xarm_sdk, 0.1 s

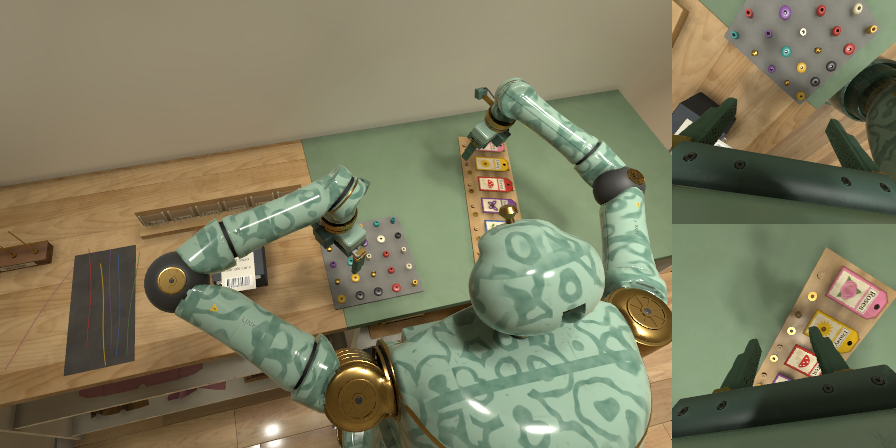R 657 -242 106, 15 7 -99, 44 -90 0, 60. L 400 202 184, 0 -1 -100, -86 -50 0, 110. Base. Camera 16 305 964, 49 -13 -86, -21 -98 2
right.set_servo_cartesian([657.3, -242.1, 105.8, -179.8, -9.4, 25.8])
right.set_gripper_position(461)
left.set_servo_cartesian([399.8, 201.5, 184.1, 179.9, -0.3, -59.7])
left.set_gripper_position(850)
base.move(0.0, 0.0, 0.0)

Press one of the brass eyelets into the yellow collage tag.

right.set_servo_cartesian([657.9, -242.2, 104.8, -179.9, -9.6, 25.7])
left.set_servo_cartesian([399.8, 201.6, 183.8, 179.9, -0.3, -59.7])
